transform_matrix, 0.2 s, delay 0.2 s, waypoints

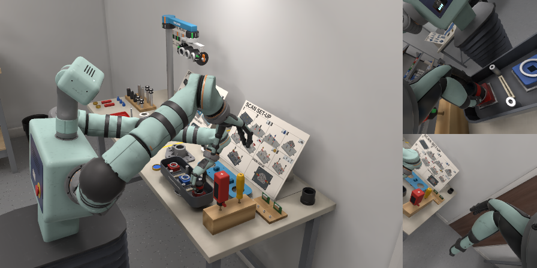R 391 -404 1263, 0 1 -100, 100 0 0, 81, tips 13 -10 103, 18 89 104, 3 90 105. L 500 -54 892, 0 -1 -100, 96 29 0, 27, tips 13 -19 104, 18 -59 105, 3 -58 105. Base. Camera -110 -1119 1746, 45 77 -46, 87 -50 1
right matrix: 0.000 1.000 0.002 0.391 1.000 0.000 0.009 -0.404 0.009 0.002 -1.000 1.263; gripper: 0.081; thumb: 0.013 -0.010 0.103; index: 0.018 0.089 0.104; middle: 0.003 0.090 0.105
left matrix: -0.291 0.957 0.002 0.500 0.957 0.291 -0.009 -0.054 -0.009 0.000 -1.000 0.892; gripper: 0.027; thumb: 0.013 -0.019 0.104; index: 0.018 -0.059 0.105; middle: 0.003 -0.058 0.105
base: 0.000 0.000 0.000

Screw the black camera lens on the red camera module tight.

right matrix: 0.000 1.000 0.000 0.391 1.000 0.000 0.001 -0.405 0.001 0.000 -1.000 1.263
left matrix: -0.292 0.956 0.002 0.498 0.956 0.292 -0.005 -0.055 -0.006 0.000 -1.000 0.891; gripper: 0.032; thumb: 0.013 -0.016 0.105; index: 0.018 -0.062 0.105; middle: 0.003 -0.061 0.105
